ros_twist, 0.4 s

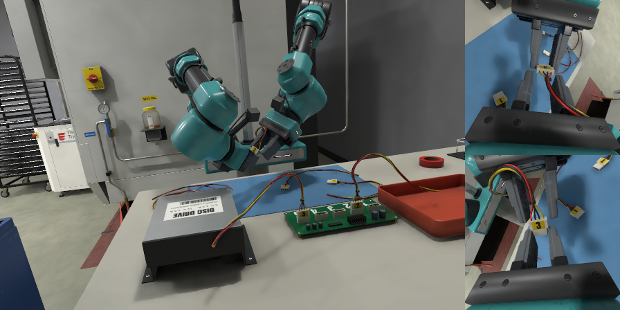R 685 -117 949, -61 62 -50, 79 50 -35, 20. L 664 -75 962, 19 -75 -64, -80 -49 35, 29. Camera 1351 -213 1142, -96 8 -26, 11 99 -11

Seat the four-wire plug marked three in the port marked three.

right_twist: {linear: {x: 0.000, y: 0.000, z: 0.000}, angular: {x: 0.00, y: 0.00, z: 0.00}}
right_gripper: {position: 0.000}
left_twist: {linear: {x: 0.010, y: -0.009, z: 0.007}, angular: {x: 0.00, y: 0.00, z: 0.00}}
left_gripper: {position: 0.029}
